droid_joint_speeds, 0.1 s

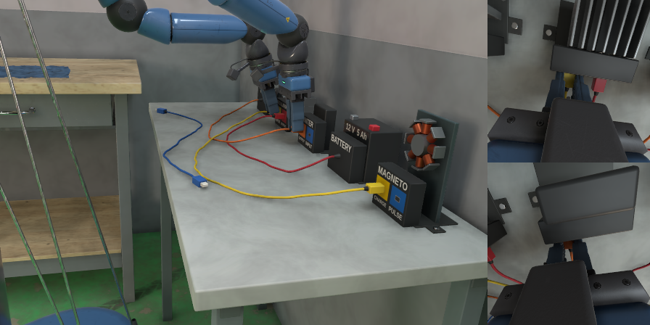R joints -26 52 15 -4 -62 28, 624 39 891, 12 -1 -99, -1 -100 1, 16. L joints 2 21 68 0 -72 -2, 625 229 889, 32 0 -95, -1 -100 0, 16. Torso joints 792. Base. Camera 222 -982 1162, 25 91 -33, 97 -25 4

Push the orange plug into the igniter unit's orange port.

[-0.02, -0.54, 1.13, 0.03, -0.62, -0.03, 1.00, 0.00, -0.07, 0.13, 0.01, -0.06, 0.01, 1.00, 0.005, 0.007, 0.000, -0.01]
